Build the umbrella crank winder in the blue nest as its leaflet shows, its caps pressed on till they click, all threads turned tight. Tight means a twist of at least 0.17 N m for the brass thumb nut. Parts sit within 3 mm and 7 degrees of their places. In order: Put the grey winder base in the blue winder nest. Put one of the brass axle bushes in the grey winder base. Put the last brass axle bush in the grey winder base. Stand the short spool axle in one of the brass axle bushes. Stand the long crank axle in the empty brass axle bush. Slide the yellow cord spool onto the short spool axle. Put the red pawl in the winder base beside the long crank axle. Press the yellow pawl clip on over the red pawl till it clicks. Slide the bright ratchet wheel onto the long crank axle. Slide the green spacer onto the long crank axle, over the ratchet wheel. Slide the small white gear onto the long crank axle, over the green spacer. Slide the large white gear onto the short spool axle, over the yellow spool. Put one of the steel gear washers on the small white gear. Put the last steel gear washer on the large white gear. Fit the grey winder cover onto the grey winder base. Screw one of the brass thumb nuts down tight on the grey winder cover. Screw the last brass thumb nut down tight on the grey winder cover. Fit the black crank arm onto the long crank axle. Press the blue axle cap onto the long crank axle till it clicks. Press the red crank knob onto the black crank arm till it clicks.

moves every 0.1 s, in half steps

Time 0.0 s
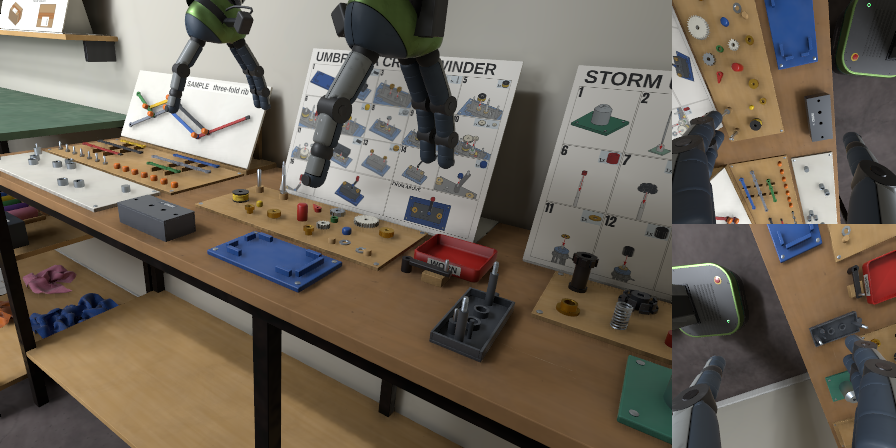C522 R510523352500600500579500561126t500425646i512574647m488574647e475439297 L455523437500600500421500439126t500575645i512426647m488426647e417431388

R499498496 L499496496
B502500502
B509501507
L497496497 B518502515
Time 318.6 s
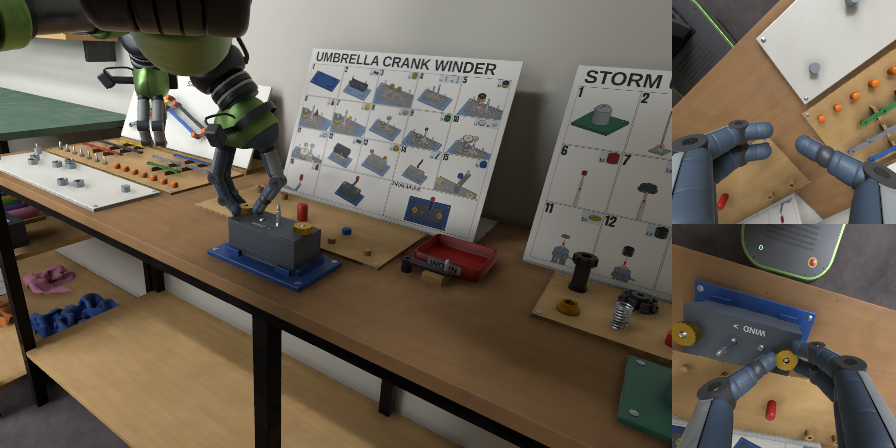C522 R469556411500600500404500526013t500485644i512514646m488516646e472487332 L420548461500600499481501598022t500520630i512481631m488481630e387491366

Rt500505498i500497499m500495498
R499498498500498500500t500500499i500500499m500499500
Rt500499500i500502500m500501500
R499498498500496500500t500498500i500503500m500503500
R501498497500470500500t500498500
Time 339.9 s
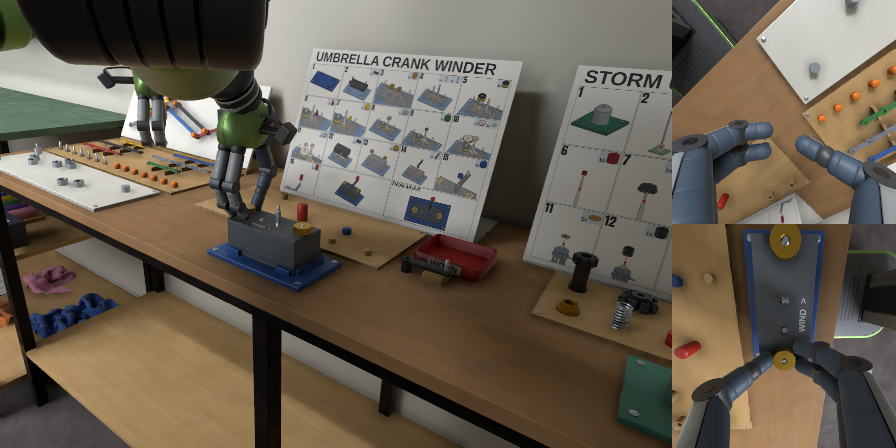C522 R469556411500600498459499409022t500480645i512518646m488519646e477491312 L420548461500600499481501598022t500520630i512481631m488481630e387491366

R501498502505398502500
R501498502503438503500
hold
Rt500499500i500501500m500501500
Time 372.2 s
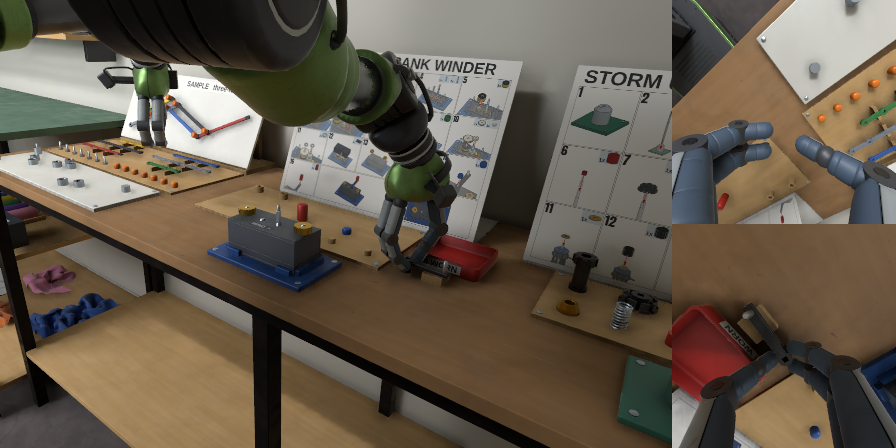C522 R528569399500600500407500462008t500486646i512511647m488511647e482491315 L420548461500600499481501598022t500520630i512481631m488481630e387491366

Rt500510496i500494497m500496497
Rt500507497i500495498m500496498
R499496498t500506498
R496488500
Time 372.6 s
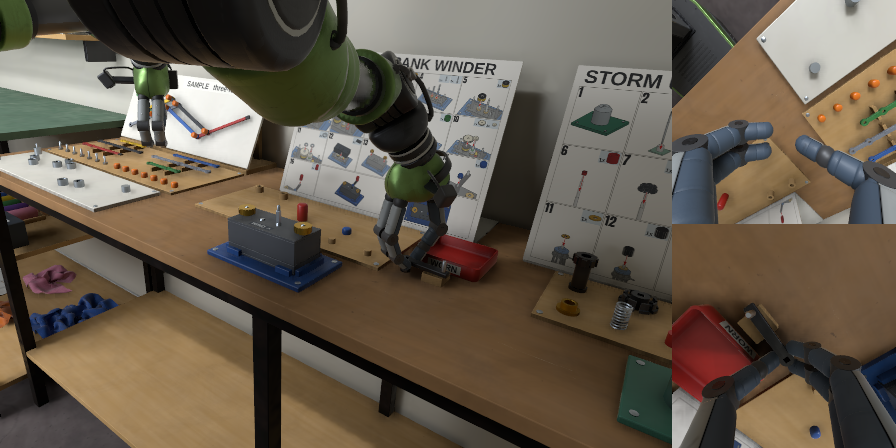C522 R528569399500600500407500462006t500488645i512511646m488511646e482491315 L420548461500600499481501598022t500520630i512481631m488481630e387491366

R487478501
R466468502500496500500
R441464504500494500500
R416458509500492500500
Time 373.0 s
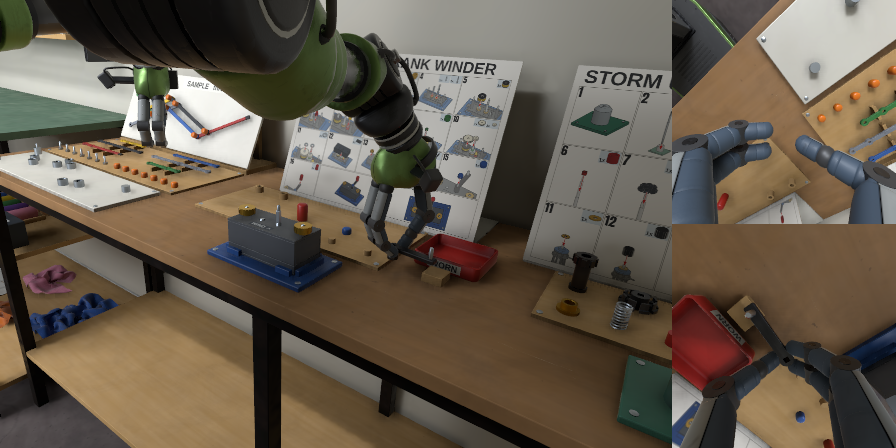C522 R521564400500600500408500460006t500488645i512511646m488511646e481491313 L420548461500600499481501598022t500520630i512481631m488481630e387491366

R400452511500492500500
R394450512500492500500t500506497i500494498m500495498
R391448511500492500500t500507497m500494498
R392448513500492500500t500508497i500493498
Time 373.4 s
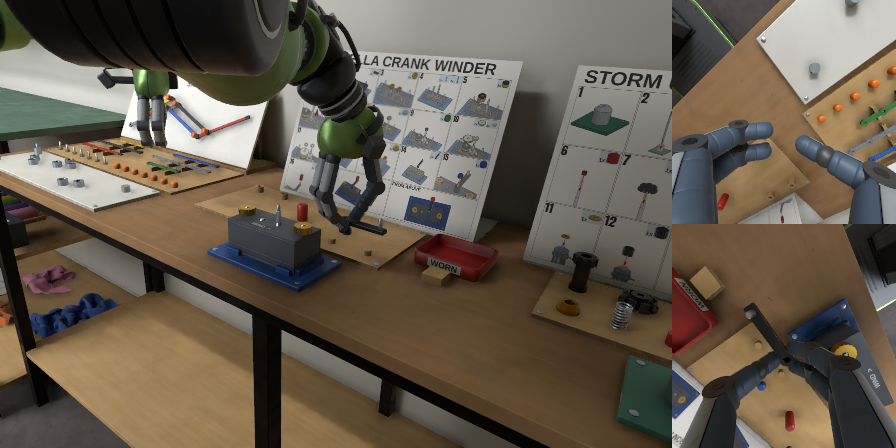C522 R503555403501600500410501456006t500488645i512511647m488511646e479491309 L420548461500600499481501598022t500520630i512481631m488481630e387491366

R391450511499490503500
R397452510499490503500i500493497
R406456509501492502500
R424464507
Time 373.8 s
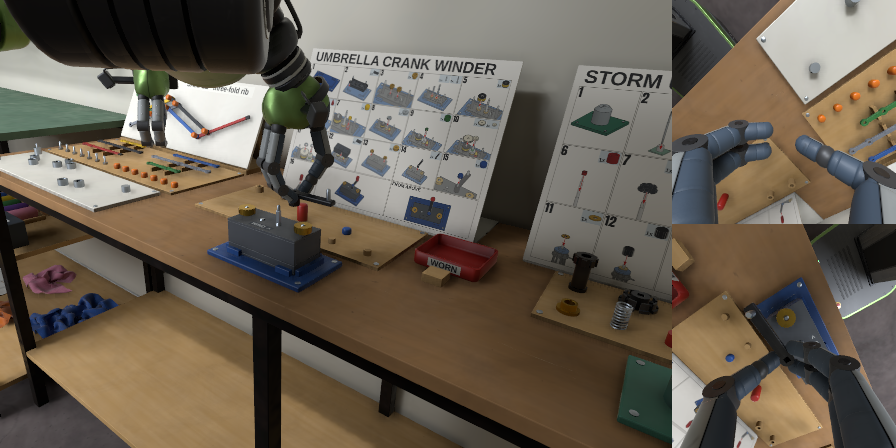C522 R485547405501600500413501451005t500488645i512511647m488511646e478491310 L420548461500600499481501598022t500520630i512481631m488481630e387491366

R448474506500496500500
R471486504
hold
R497498497499500503500
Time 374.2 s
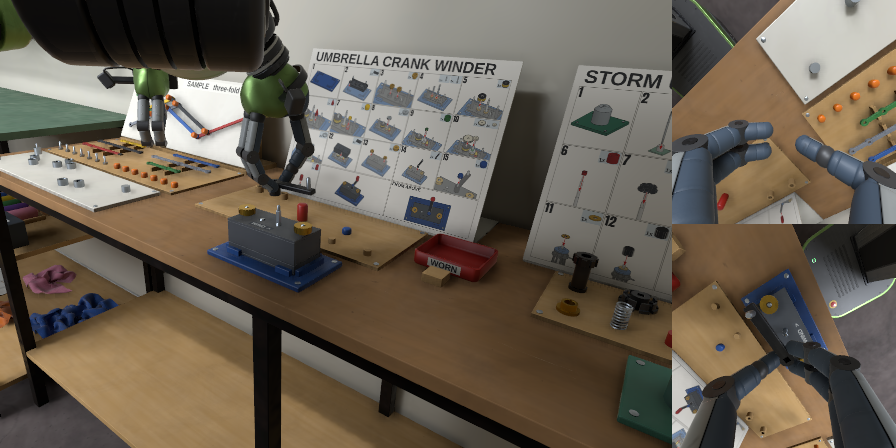C522 R480545405501600500413501450005t500488645i512511646m488511646e478491311 L420548461500600499481501598022t500520630i512481631m488481630e387491366

hold
hold
R506500489498498501500
R510504483496496500500
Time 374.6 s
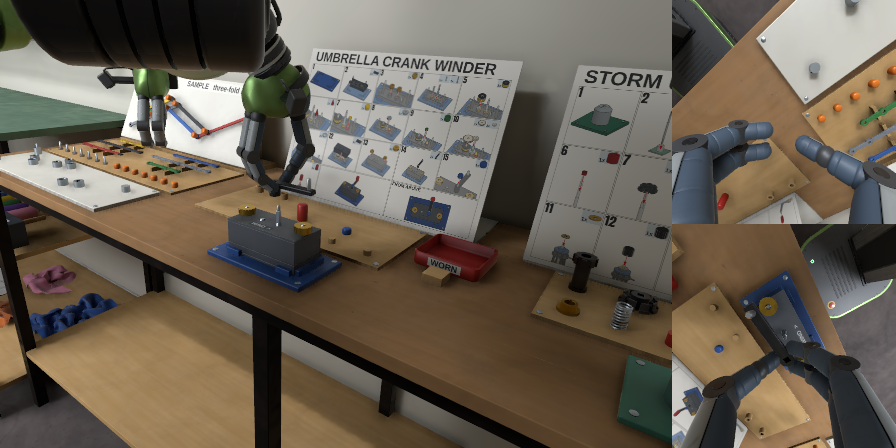C522 R481545404500600499414499450005t500488645i512511646m488511646e478491311 L420548461500600499481501598022t500520630i512481631m488481630e387491366

R512506482496496500500
R507508486
R505510491
R502510495498500501500
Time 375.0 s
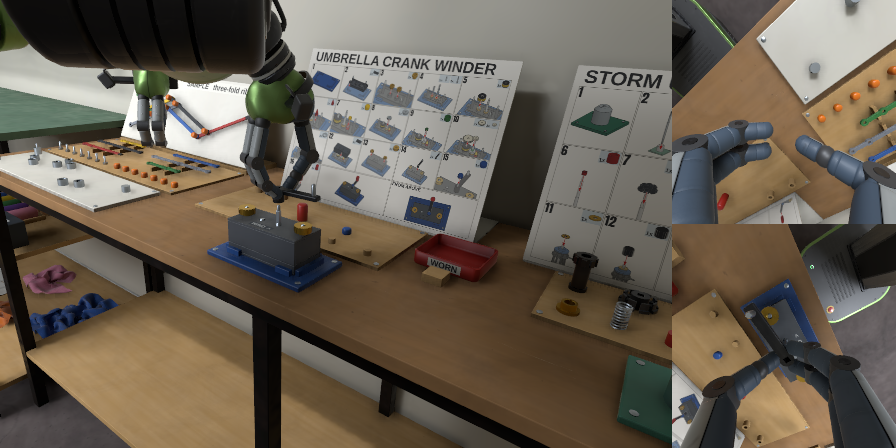C522 R482546402500600498414499448005t500488645i512511646m488511646e478491309 L420548461500600499481501598022t500520630i512481631m488481630e387491366

R501510497
R499510498
hold
hold
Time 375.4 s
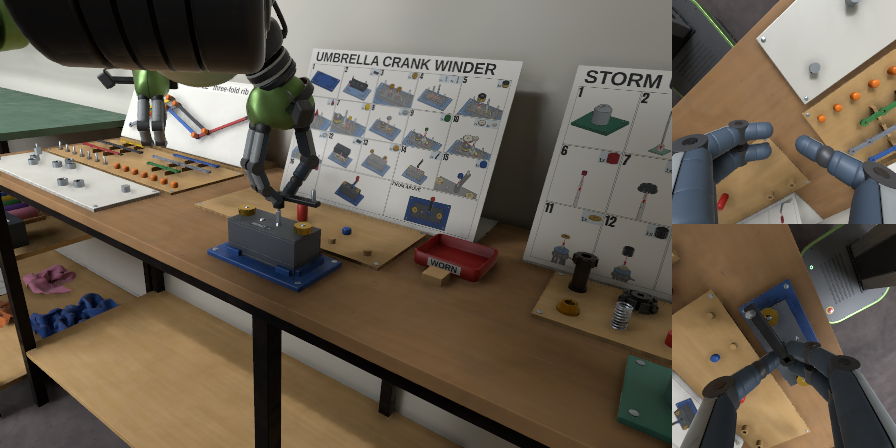C522 R482548402499600497414498448005t500488645i512511646m488511646e478491309 L420548461500600499481501598022t500520630i512481631m488481630e387491366

hold
R499504498
R499510498
R499512498
R501510497
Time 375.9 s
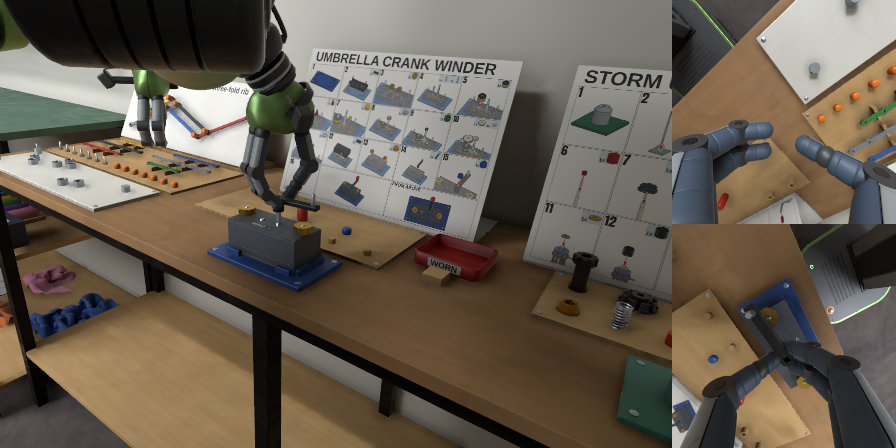C522 R482550402499600497414498448005t500488645i512511646m488511646e478491309 L420548461500600499481501598022t500520630i512481631m488481630e387491366

R501506497
hold
hold
hold
R499504498502492499500
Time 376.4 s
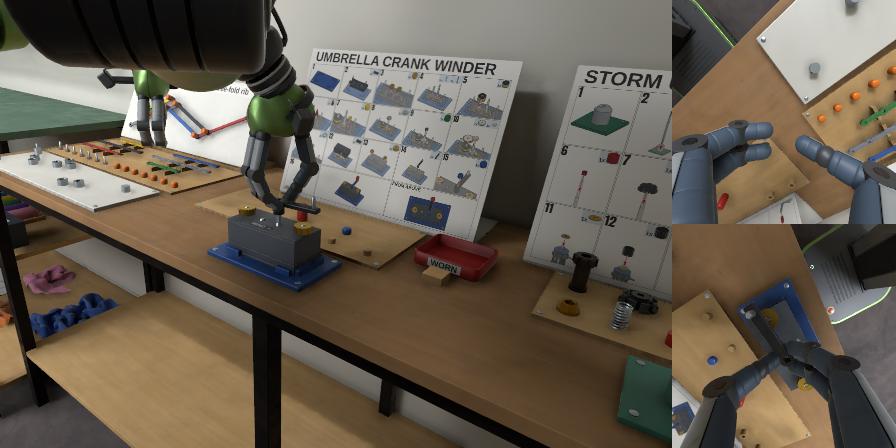C522 R482550402500600497414498448005t500488645i512511646m488511646e478491309 L420548461500600499481501598022t500520630i512481631m488481630e387491366

R499508498502484499500
R499510498500474500500
R499510498500466500500
R499508498500460500500
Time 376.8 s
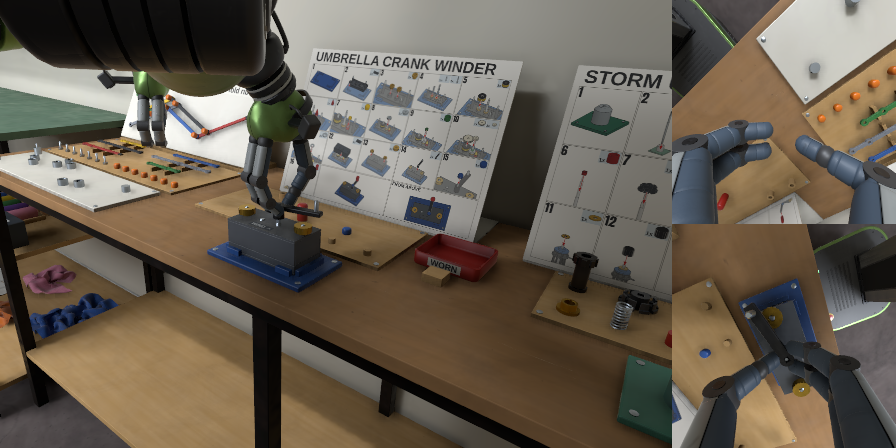C522 R482552402500600497424498435005t500488645i512511646m488511646e478491307 L420548461500600499481501598022t500520630i512481631m488481630e387491366

R497508499502460499500
R499508498502468499500
R499510498500478500500
R499506498500488500500
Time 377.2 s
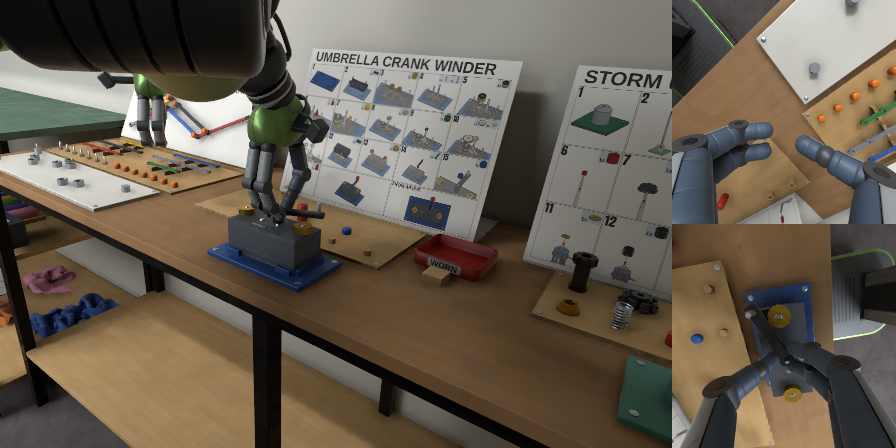C522 R482554402501600497437498422005t500488645i512511646m488511646e479491305 L420548461500600499481501598022t500520630i512481631m488481630e387491366

hold
hold
hold
hold
Rt500503499i500497499m500497499
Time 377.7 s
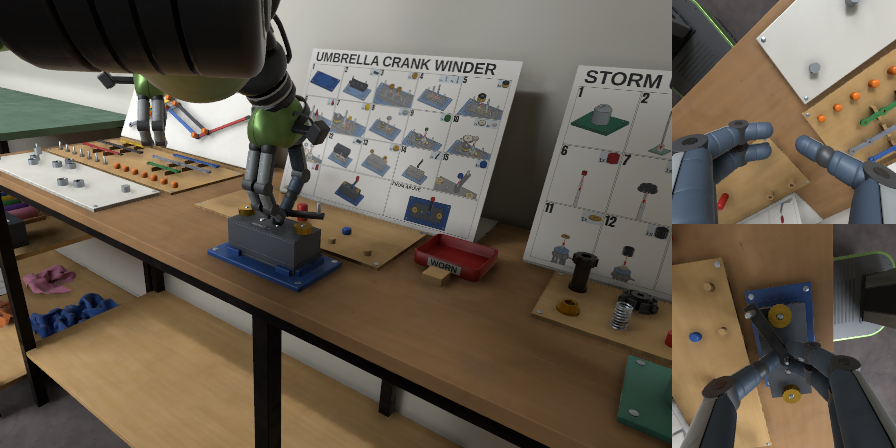C522 R482554402501600497438498421005t500488645i512511646m488511646e479491304 L420548461500600499481501598022t500520630i512481631m488481630e387491366

Rt500501500i500499500m500499500
Rt500499500i500502500m500502500
Rt500497500i500503500m500503500
Rt500496500i500504500m500504500
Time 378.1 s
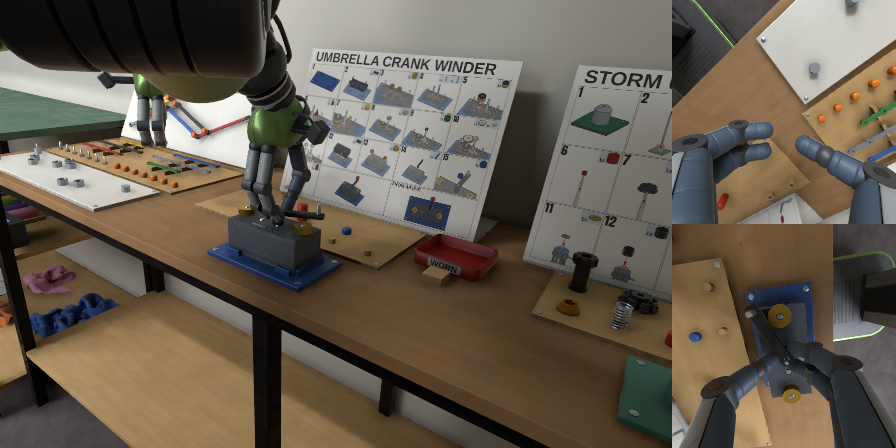C522 R482554402501600497438498421010t500486645i512513647m488513647e479491304 L420548461500600499481501598022t500520630i512481631m488481630e387491366

Rt500495500i500506500m500506500
hold
Rm500503500
Ri500501500
Rt500499500
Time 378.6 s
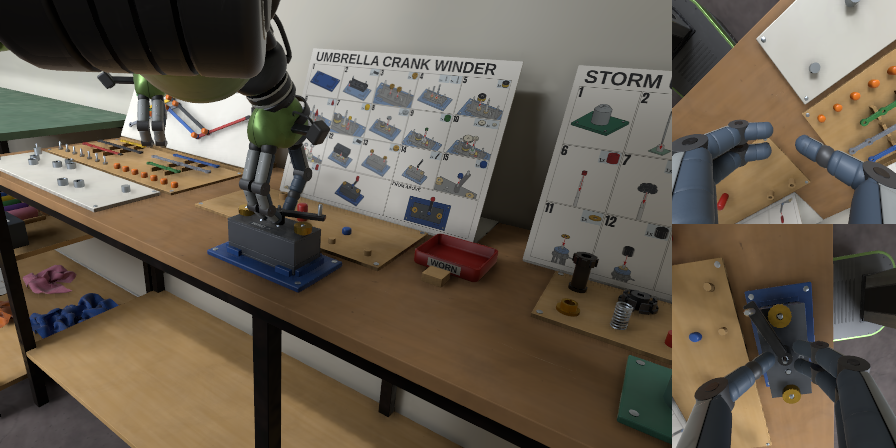C522 R482554402501600497438498421019t500481645i512518647m488518647e479491304 L420548461500600499481501598022t500520630i512481631m488481630e387491366

L508500494
L524504489500502500500
L549508478500504500500
L576512469500506500500
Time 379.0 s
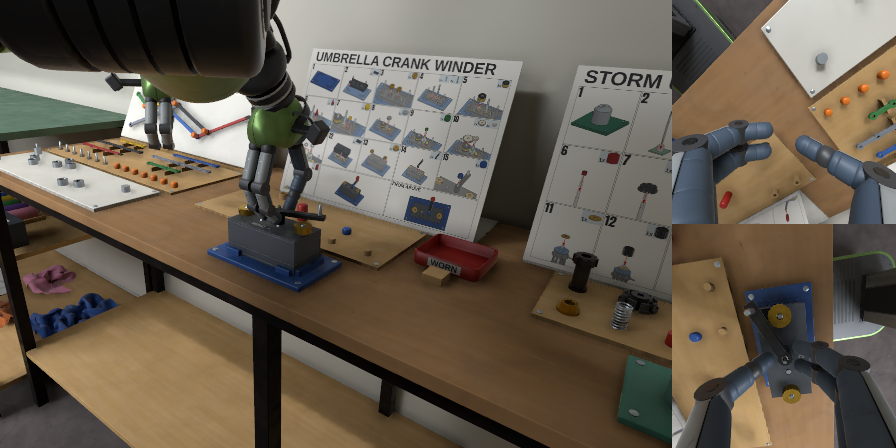C522 R482554402501600497438498421020t500481645i512518647m488518647e479491304 L425549459500600499482501598022t500520630i512481631m488481630e387491366

L599516461500508500500
L611520455500510500500
R502490499 L618520454502510499500
R502476499 L618522454501510497500
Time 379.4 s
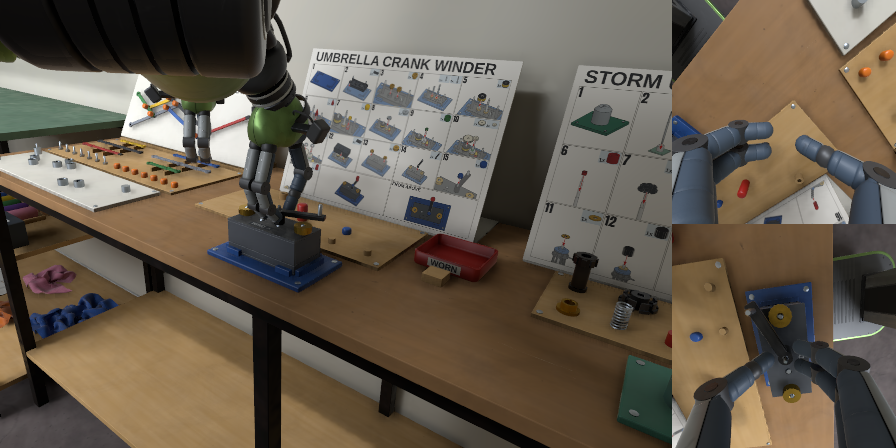C522 R482553403501600497438498421020t500481645i512518647m488518647e479491304 L444552452499600500488500599022t500520630i512481631m488481630e389491370

R505460496500504500500 L617520453499510498500
R514444492500510500500 L617520453499510498500
R539448480500518500500 L619520452499510498500
R572466466502524499500 L619520452499510498500
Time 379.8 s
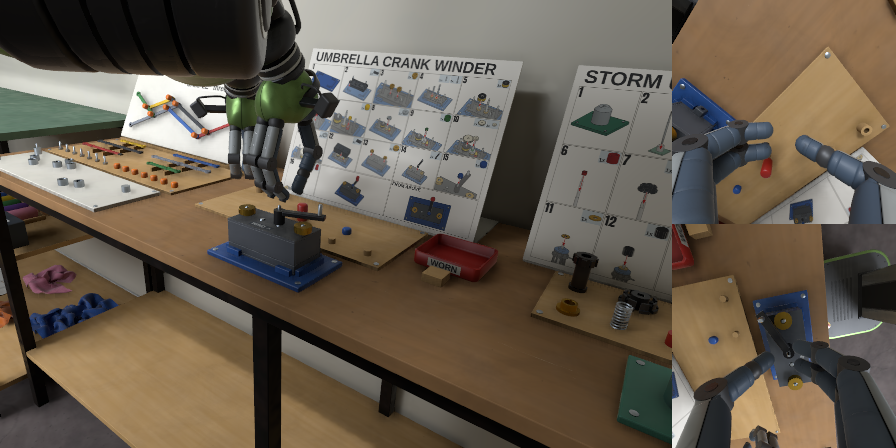C522 R486545401501600497433499426020t500481645i512518647m488518647e479491304 L465556444499600500494500600022t500520630i512481631m488481630e396490375

R599486452502528499500 L619520452500510500500
R613496444502530499500 L617520453500510500500
R617498444502530499500 L618520454499508498500
R617498444502528499500 L618520454499508498500
